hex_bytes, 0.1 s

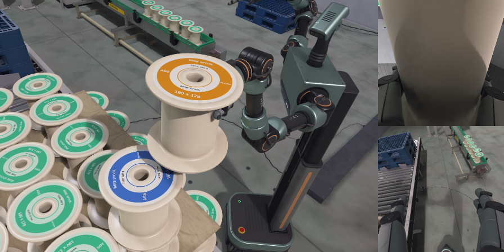R 319 536 1648, -50 63 59, 80 9 59, 126, tips 0 -75 146, 12 74 147, -12 74 147. L 26 343 468, -69 -4 -72, 72 -3 -69, 120, tips 0 72 145, 12 -67 148, -12 -64 147. Camera 2112, 4 67 74, 100 -6 0

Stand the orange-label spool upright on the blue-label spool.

8008018008008008000008008008008008008008008008008207D191986C7F67F82AB800800800800800800800800800
